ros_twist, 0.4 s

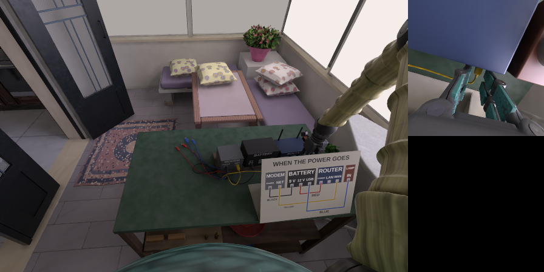R 606 -667 75, -2 -1 -100, -6 -100 1, 28. Base. Head -12 45. Camera 130 -19 851, 69 -15 -71, -21 -98 0

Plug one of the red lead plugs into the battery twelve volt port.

twist: {linear: {x: 0.000, y: 0.047, z: 0.153}, angular: {x: 0.02, y: 0.31, z: 0.00}}
gripper: {position: 0.028}
cmd_vel: {linear: {x: 0.000, y: 0.000}, angular: {z: 0.000}}
head: {pan: 0.00, tilt: 0.00}
